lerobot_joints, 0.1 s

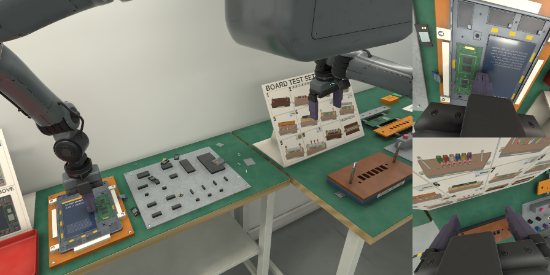R joints -35 10 8 134 3 -100 -1, 239 -350 174, 1 -20 -98, -4 -98 20, 94. L joints 65 61 -121 86 -38 -9 -66, 352 454 27, 0 2 -100, 0 100 2, 0. Torso joints 598. Base. Camera -362 405 587, 78 -38 -49, -46 -89 -6
{"right_j1.pos": -34.6, "right_j2.pos": 9.8, "right_j3.pos": 7.5, "right_j4.pos": 134.5, "right_j5.pos": 2.8, "right_j6.pos": -100.0, "right_j7.pos": -1.1, "right_grip.pos": 100, "left_j1.pos": 65.0, "left_j2.pos": 60.9, "left_j3.pos": -120.5, "left_j4.pos": 85.6, "left_j5.pos": -37.6, "left_j6.pos": -9.4, "left_j7.pos": -65.9, "left_grip.pos": 0, "t1.pos": 598.4, "forward.pos": 0.0, "left.pos": 0.0, "turn_left.pos": 0.0}

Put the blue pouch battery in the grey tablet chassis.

{"right_j1.pos": -34.6, "right_j2.pos": 9.7, "right_j3.pos": 7.7, "right_j4.pos": 134.5, "right_j5.pos": 2.8, "right_j6.pos": -100.0, "right_j7.pos": -1.2, "right_grip.pos": 100, "left_j1.pos": 65.0, "left_j2.pos": 60.6, "left_j3.pos": -120.3, "left_j4.pos": 84.7, "left_j5.pos": -37.9, "left_j6.pos": -7.5, "left_j7.pos": -66.1, "left_grip.pos": 0, "t1.pos": 598.3, "forward.pos": -0.2, "left.pos": 0.1, "turn_left.pos": 0.0}
